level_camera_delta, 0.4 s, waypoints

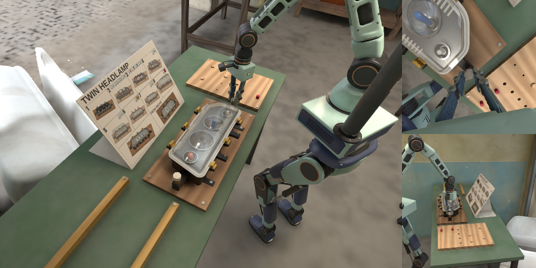R 189 688 842, 0 100 0, -56 0 83, 25. Base. Camera 765, 5 74 67, 100 -6 0

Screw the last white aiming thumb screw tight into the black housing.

R501501500501602501486 B500500500
